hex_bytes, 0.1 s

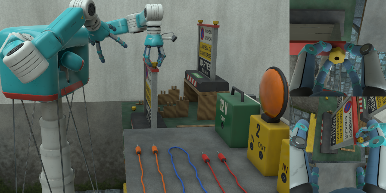R -143 115 1258, 31 61 73, 91 3 -41, 126, tips 0 -73 123, 72 0 123, 0 72 123, -72 0 123. L 40 207 1362, 1 100 1, 79 0 -62, 37, tips 0 25 124, 25 0 124, 0 -25 124, -24 0 123. Base. Camera 1300, 0 25 97, 100 0 0

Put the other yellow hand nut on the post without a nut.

8008008008008008000008008008008008008008008008008008008008077FA7D5800800800B70800800800800800800800800800800800800800800800
